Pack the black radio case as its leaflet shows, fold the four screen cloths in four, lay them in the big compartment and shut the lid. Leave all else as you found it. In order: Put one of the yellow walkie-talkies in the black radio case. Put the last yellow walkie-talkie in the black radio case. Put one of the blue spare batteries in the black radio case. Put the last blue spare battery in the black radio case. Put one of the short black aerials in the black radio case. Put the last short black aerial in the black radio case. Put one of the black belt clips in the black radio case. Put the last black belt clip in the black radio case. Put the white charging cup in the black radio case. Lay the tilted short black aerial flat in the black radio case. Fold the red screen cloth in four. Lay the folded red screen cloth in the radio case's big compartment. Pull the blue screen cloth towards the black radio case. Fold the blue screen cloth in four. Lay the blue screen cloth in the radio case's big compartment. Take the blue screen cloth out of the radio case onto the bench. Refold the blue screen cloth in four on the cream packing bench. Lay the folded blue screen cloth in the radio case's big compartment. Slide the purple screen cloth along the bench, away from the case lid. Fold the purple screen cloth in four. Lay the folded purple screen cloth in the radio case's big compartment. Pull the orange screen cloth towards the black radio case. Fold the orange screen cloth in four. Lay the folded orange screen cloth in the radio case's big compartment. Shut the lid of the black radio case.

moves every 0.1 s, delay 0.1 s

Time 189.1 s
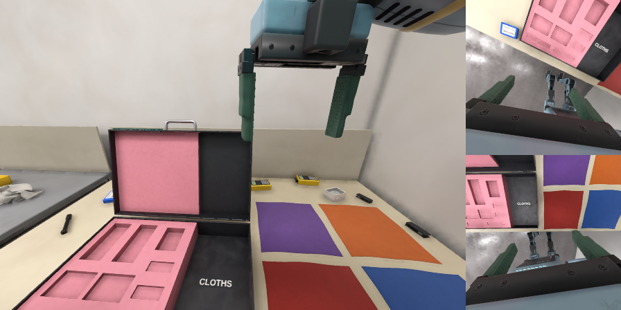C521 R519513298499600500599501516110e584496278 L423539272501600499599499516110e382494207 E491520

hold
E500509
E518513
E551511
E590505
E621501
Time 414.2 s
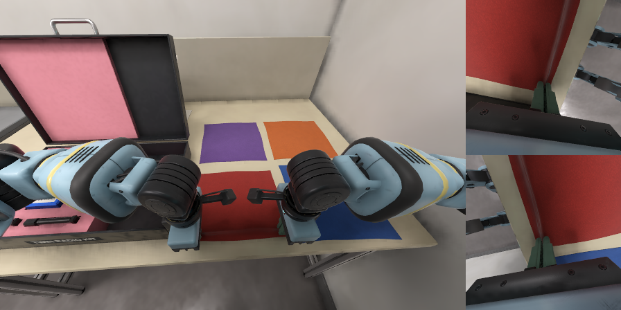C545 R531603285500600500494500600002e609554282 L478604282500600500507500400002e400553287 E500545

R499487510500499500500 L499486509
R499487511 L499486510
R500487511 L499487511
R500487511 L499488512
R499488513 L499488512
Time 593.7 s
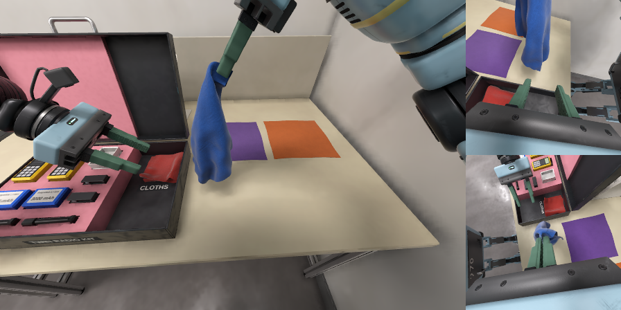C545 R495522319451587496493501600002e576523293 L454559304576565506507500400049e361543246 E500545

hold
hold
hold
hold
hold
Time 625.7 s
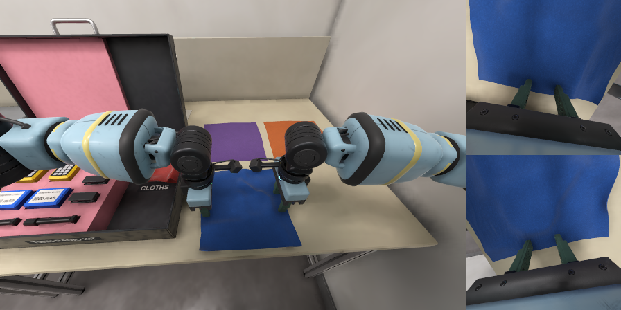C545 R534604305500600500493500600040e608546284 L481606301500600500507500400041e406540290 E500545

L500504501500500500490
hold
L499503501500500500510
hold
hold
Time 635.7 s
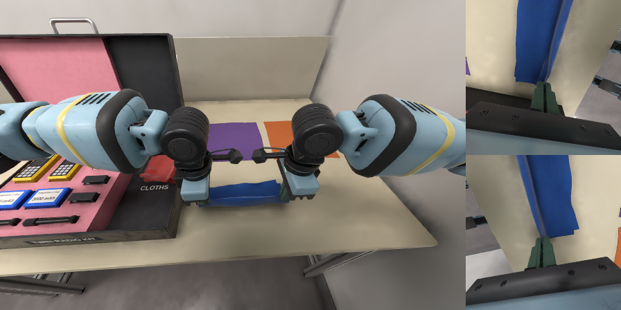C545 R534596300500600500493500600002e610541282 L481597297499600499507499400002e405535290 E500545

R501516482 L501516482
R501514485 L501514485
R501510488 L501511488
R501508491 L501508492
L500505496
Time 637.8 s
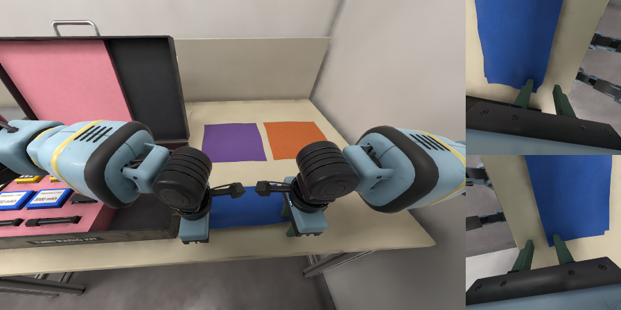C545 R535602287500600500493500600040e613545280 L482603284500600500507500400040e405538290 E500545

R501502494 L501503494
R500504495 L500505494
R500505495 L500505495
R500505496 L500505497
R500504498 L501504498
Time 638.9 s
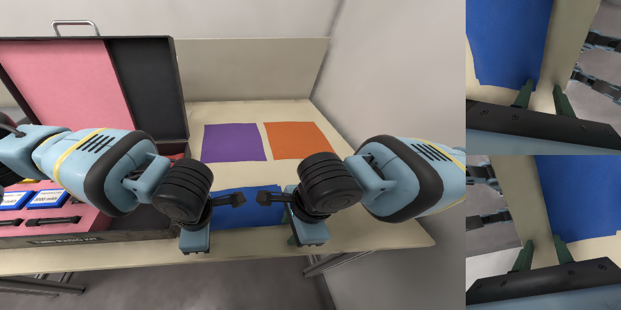C545 R535605284500600500493500600040e613547280 L482606280500600500506500400040e407540291 E500545

R501482504500507500511 L499483502500493500505
R502477509500510500500 L500480504500489500500
R502478515500513500504 L500482505500486500500
R503483520500516499500 L500487507500484499500
R503488524500518500505e499491501 L501492508500482499500e498494498
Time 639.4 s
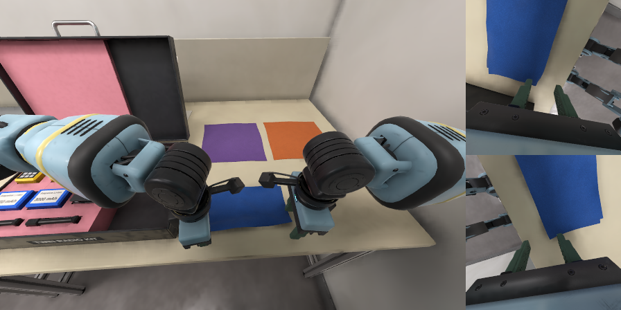C545 R536595289500600500511500599055e613542280 L482597282500600500525500403045e405536290 E500545

R503490526500518500500e499492501 L501495508500482499500e499495499
R504490527500518500504e498493501 L500496508500482500503e499495500
R504490526500518500500 L500495508500482500500
R504491526500518500504 L500496508499482499504
R503491526500518500500 L501496508500482499500
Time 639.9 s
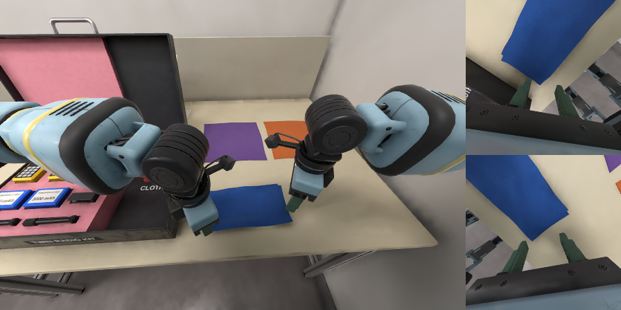C545 R538588302500600500544500590068e612537280 L482593286501600500556500417049e405532289 E500545

R503492526500518500504 L500496508500482499500
R503494527500518500500 L500497508500482499500
R503496527500518500504 L500499508499482499500
R502500527500518499500 L501501507499482500500
R501503527501518499503e490497506 L502502507499482500504e501497501
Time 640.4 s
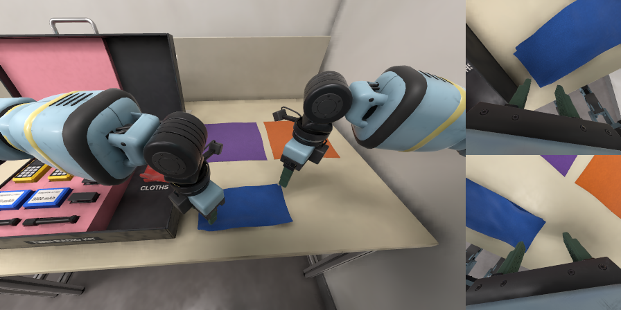C545 R540584317500600499571501570076e608536283 L483592290502600500581498441049e404532289 E500545

R501504527501518500500 L502503506500482499500
R501504527500518500504 L501503506500482499500
R502505527500518500500 L501504506499482499500
R502504528501518500503 L501503507499482499500
R501505527500518500500 L501503507500483499500
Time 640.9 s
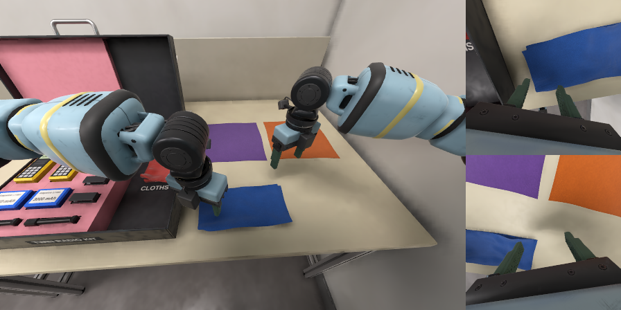C545 R540587332500600500591500542086e602537287 L483594294503600500596497472053e405533289 E500545

R501505526500518500503 L501503506500483499503
R501504525501517500500 L501503506499484499500
R501503523501515500500 L501502505499485500500e503498501
R501503517500511500500e489498505 L501501504500488500500e503498500
R501501512500508500500 L501501503500492500500e499499500
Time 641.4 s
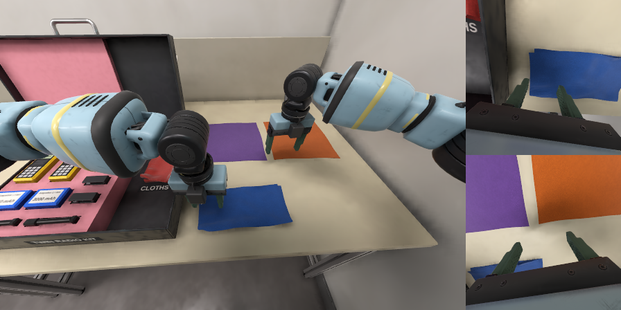C545 R541589345500600499599500512089e595538290 L484595297504600500600496502056e405532289 E500545

R500499507 L501500502500496499500
hold
L500500500
hold
hold
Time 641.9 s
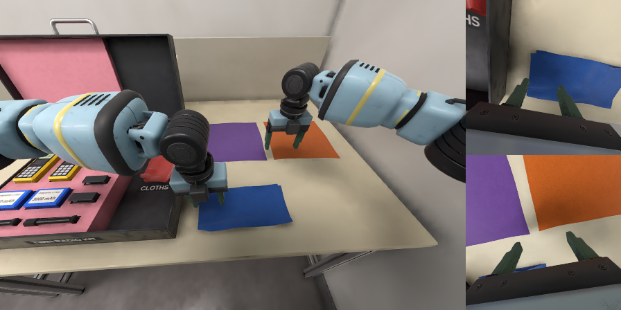C545 R541589347500600500600500507089e594538291 L484596298505600500600495507056e405533289 E500545

L499503500500499500500
L498506500
L496509500500498500500
L495511500500497501500
L496513500
L498513500500498500500
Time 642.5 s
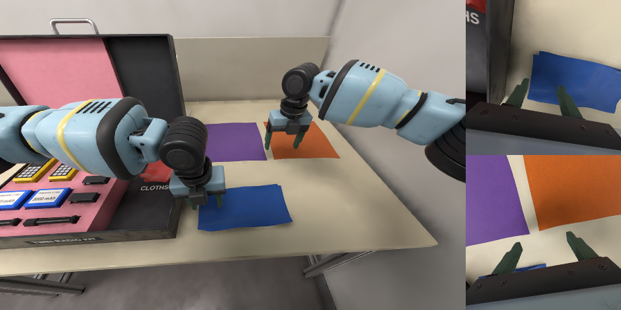C545 R541589347500600500600500507089e594538291 L483600298504600500599496510056e404536289 E500545

L499510500
L499507501
hold
L500501500
hold
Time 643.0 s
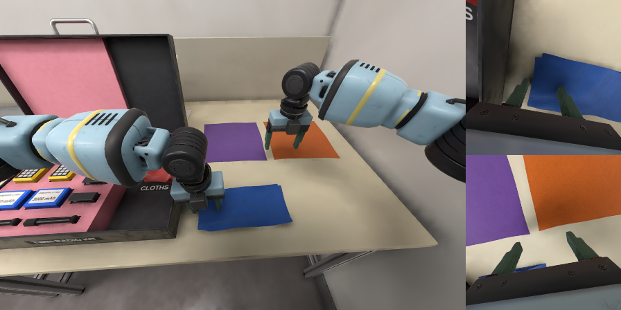C545 R541589347500600500600500507089e594538291 L482604298504600500599496512056e404538289 E500545

hold
L500501500
L500502500
L500503500
L500503500
L501504500
L501504500
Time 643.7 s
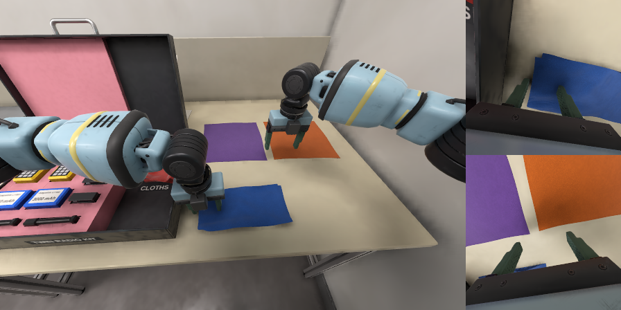C545 R541589347500600500600500507089e594538291 L482605298504600500599496512056e404539289 E500545

L500503500
L500503500
L500504500500500500495
hold
L500503500
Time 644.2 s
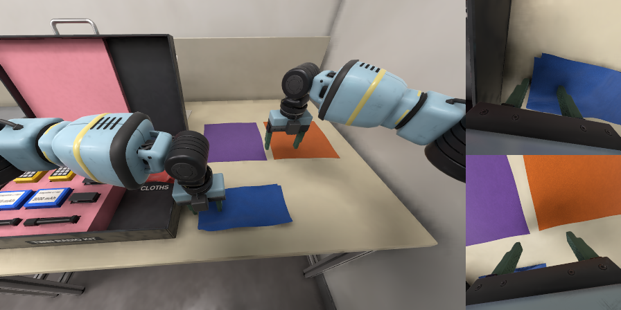C545 R541589347500600500600500507089e594538291 L482606298503600500599496512056e404539290 E500545

hold
hold
hold
hold
hold
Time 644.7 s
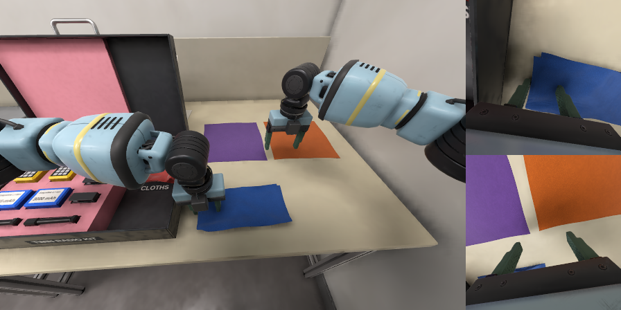C545 R541589347500600500600500507089e594538291 L482606298503600500599497512052e404539290 E500545

L501503501501500499495
hold
L501502501500500499497
hold
L501503500500500499495
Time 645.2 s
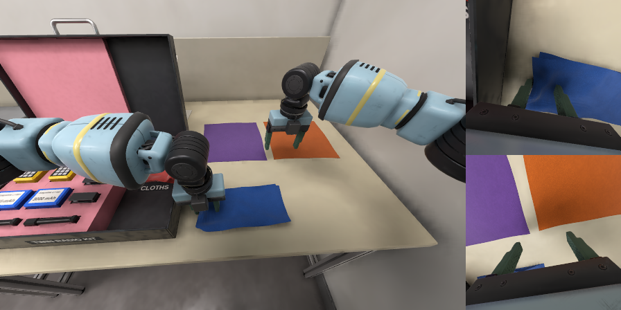C545 R541589347500600500600500507089e594538291 L482606298503600500599497511045e404539290 E500545

hold
hold
hold
L500503500500500499495
hold
hold
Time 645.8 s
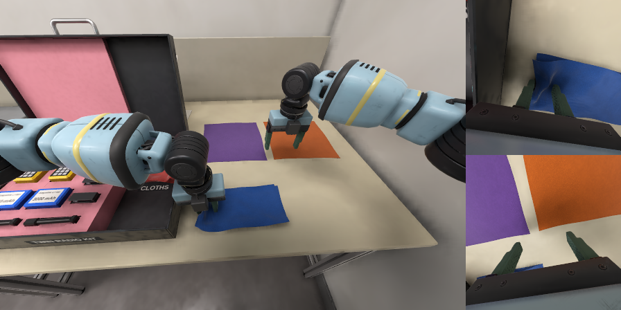C545 R541589347500600500600500507089e594538291 L482606298504600501599496511035e404539289 E500545

hold
L500503500500500500495
hold
hold
hold
L501503500500500500495
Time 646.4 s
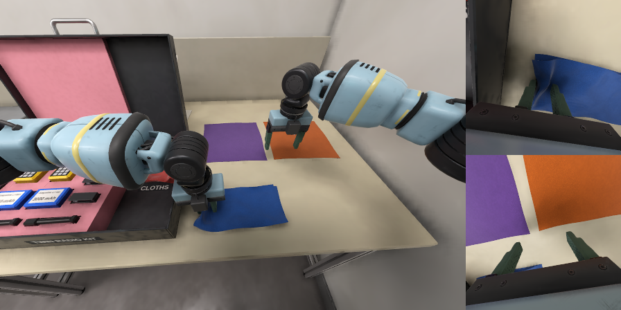C545 R541589347500600500600500507089e594538291 L482606298504600501599496511030e404539289 E500545

hold
hold
hold
L499503500500500500495
hold
hold
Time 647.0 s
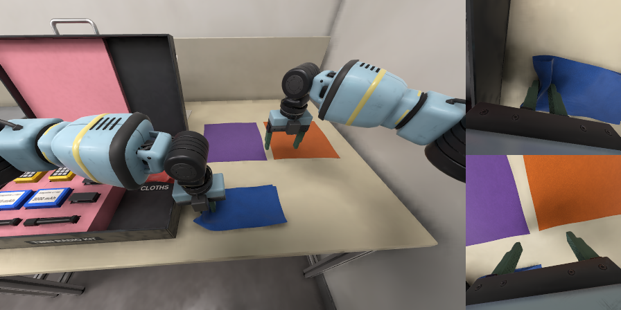C545 R541589347500600500600500507089e594538291 L482606298505600501599495511020e404539289 E500545

hold
L499504500500500501495
hold
hold
L499503500
L499503500500500501495
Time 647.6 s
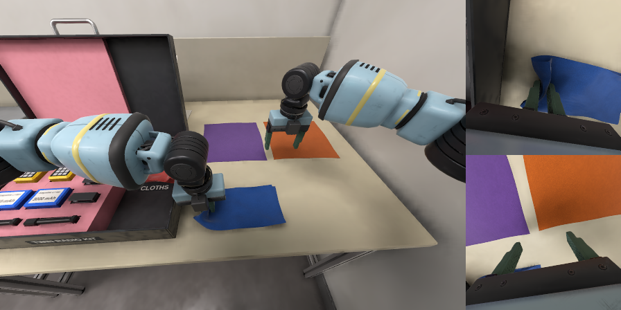C545 R541589347500600500600500507089e594538291 L483606298505600501599495511016e404539290 E500545

hold
L498503500500500500497
hold
L499504500499500501497
hold
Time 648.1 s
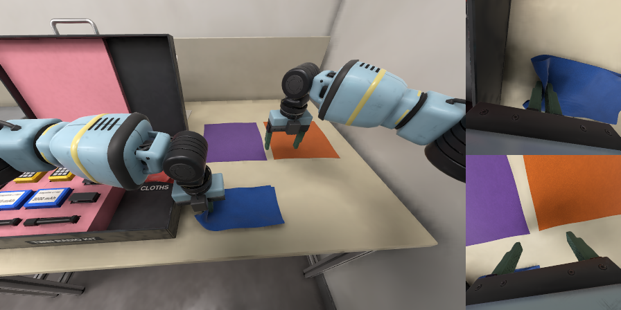C545 R541589347500600500600500507089e594538291 L482606298505600501599495511006e404539289 E500545

L500503499
L500503499500500500500
hold
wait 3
L502498500
L505495500500500501500
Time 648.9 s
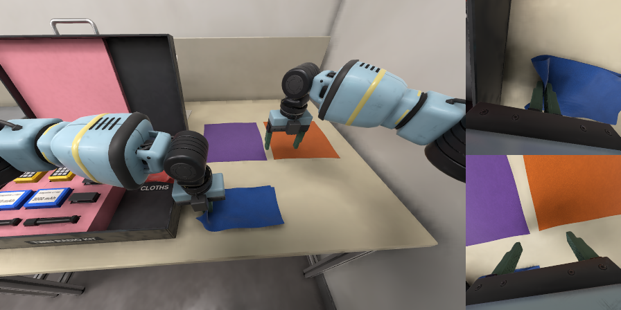C545 R541589347500600500600500507089e594538291 L482606298504600501599496511005e404539290 E500545

L508490501500499502500
L510486501499499502497
L511483501499500502500
L513482501500500502500
L514483501500500503505
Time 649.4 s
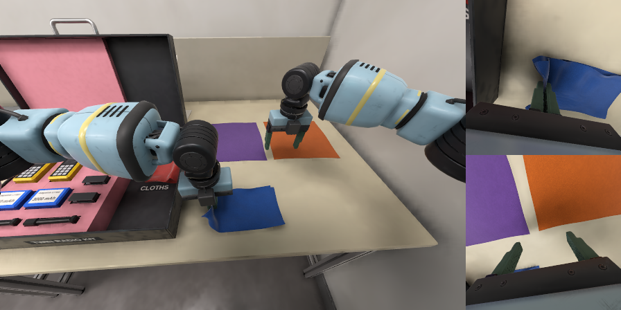C545 R541589347500600500600500507089e594538291 L487599298501600500599499512003e411535292 E500545

L515484501
L515485502500500502500
L516487502499500503500
L518490502499500503500
L520493502500500503500
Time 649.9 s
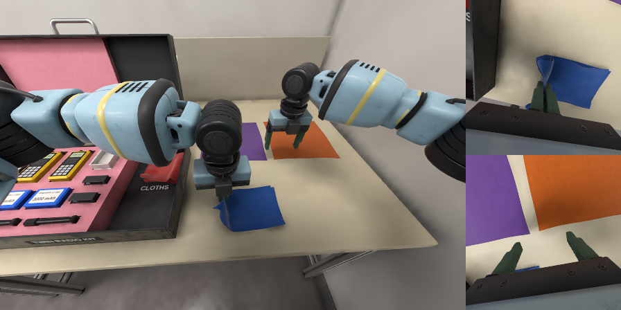C545 R541589347500600500600500507089e594538291 L496591299496600499599504512004e422530294 E500545

L520497502500500503500e528494503
L520501502500500504500e527496502
L519506502500500503500e526501502
L518511502500500503500e524506502
L517512502500500503500e523504501
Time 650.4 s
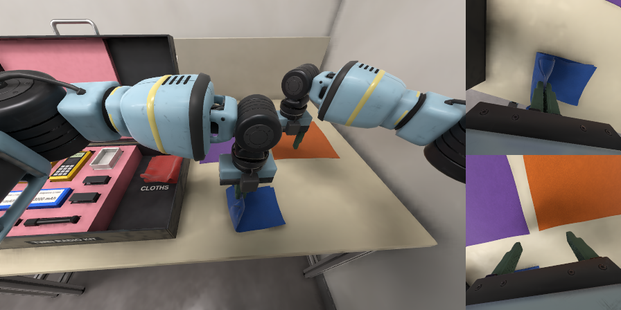C545 R541589347500600500600500507089e594538291 L506591300490599499599510512004e436530295 E500545

L516514501
L516515502500500502500
L514516502500500503500
L513515501
L511514501500500501500
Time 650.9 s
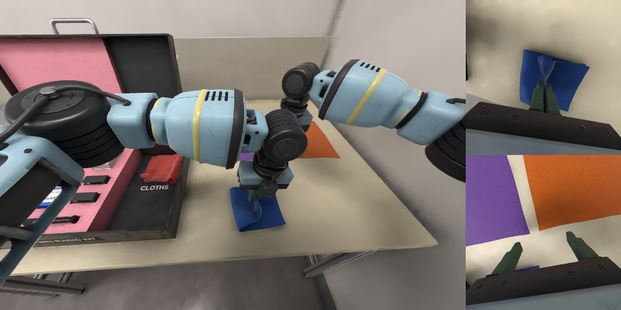C545 R541589347500600500600500507089e594538291 L515599301485599498598515512004e448534295 E500545

L508511501500500501500
L506508501
L503504500500500501500
L501501500
hold
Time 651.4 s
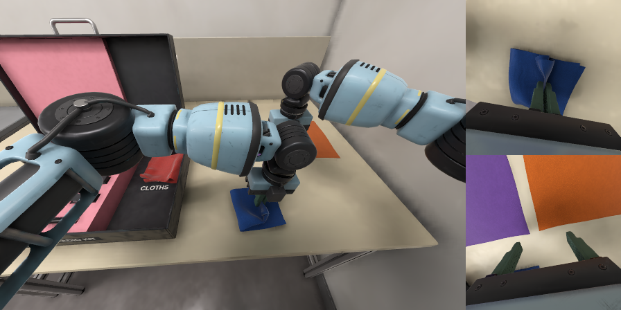C545 R541589347500600500600500507089e594538291 L518603302483599498598517512004e452536295 E500545

hold
L503500500500500497511
L506499501500500494530
L507499501500500492500
L509500501501500492540
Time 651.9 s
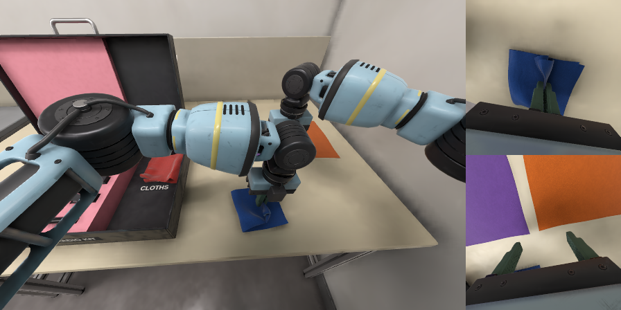C545 R541589347500600500600500507089e594538291 L520603302489599498599511512004e449537295 E500545

L510500501501500493540
L510498501501500494540
L507496501501500496538
L504494500500500498500
L502491499
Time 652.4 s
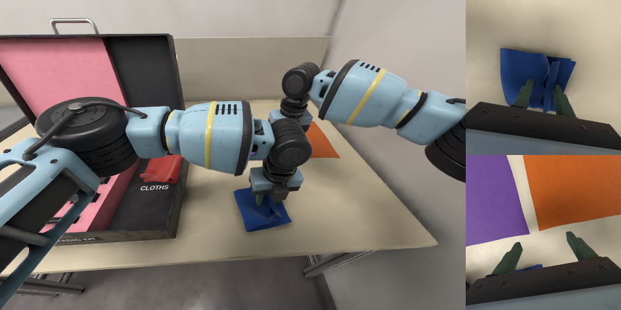C545 R541589347500600500600500507089e594538291 L524602302499600500599501512054e448538295 E500545

L501490499
L502492500
L503495500e503494499
L506498500
L508500500
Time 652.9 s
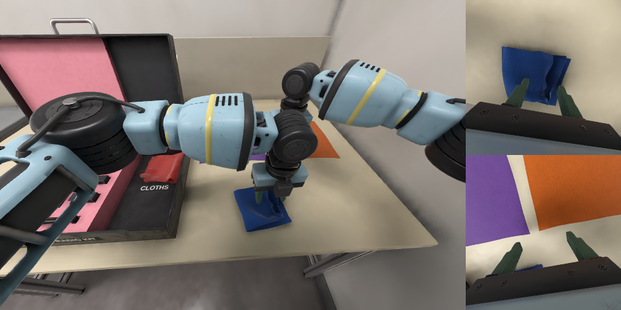C545 R541589347500600500600500507089e594538291 L526598302500600500599500512056e450535295 E500545

L509503499
L508504500
L507506501
L506507500
L505507500
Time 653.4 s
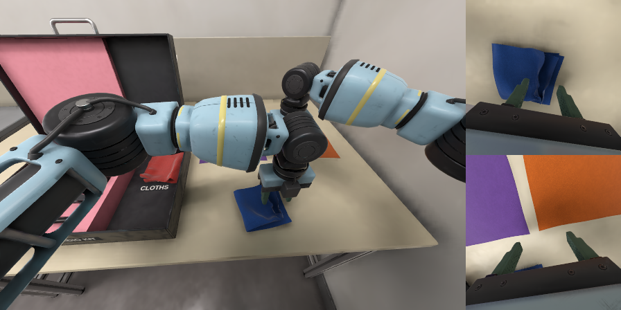C545 R541589347500600500600500507089e594538291 L530600302500600500599500512056e454537294 E500545

L504506500
L504505500
L503504500
hold
hold
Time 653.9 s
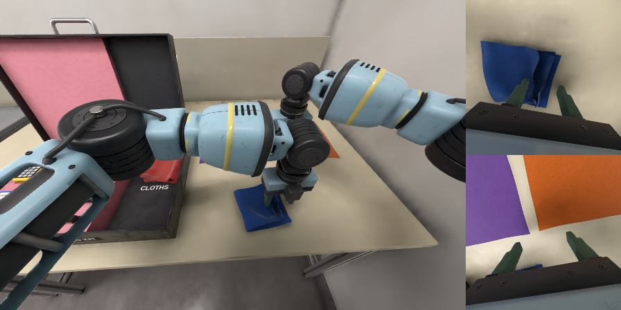C545 R541589347500600500600500507089e594538291 L532603302500600499599500512056e456539294 E500545

hold
L498497500500501499495
L496494499500503498500
L494491498501506498495
L493490496501507498500
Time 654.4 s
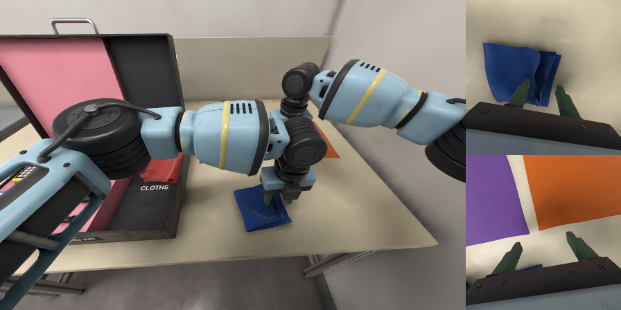C545 R541589347500600500600500507089e594538291 L531601301502600500600498507046e453538295 E500545

L492492495500506498495
L490494494500504499500
L489497494500502500495
L488499492500501500500e488495501
L488501492500500500495
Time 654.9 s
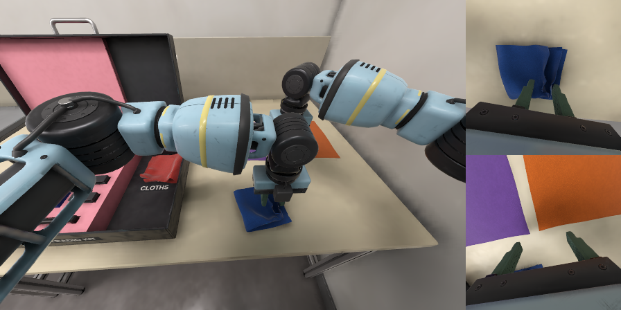C545 R541589347500600500600500507089e594538291 L525598298504600500600496500036e446536296 E500545

L489502493
L491506494500500500495
L494509495
L496509497499500500495
L498506499
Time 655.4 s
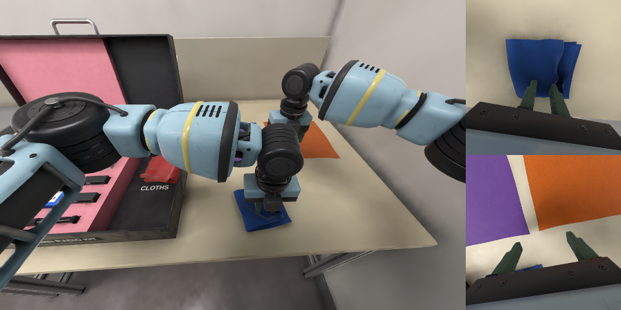C545 R541589347500600500600500507089e594538291 L521601295504600500600496500021e442537296 E500545

L499503500500500500495
hold
L500500499500500500496
hold
L500500500
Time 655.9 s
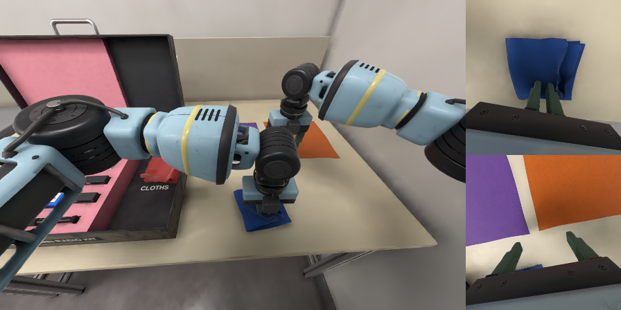C545 R541589347500600500600500507089e594538291 L520602295504600500600496500012e441538296 E500545

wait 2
L500501500
L500502500
L500503500
L501502500
L501502500
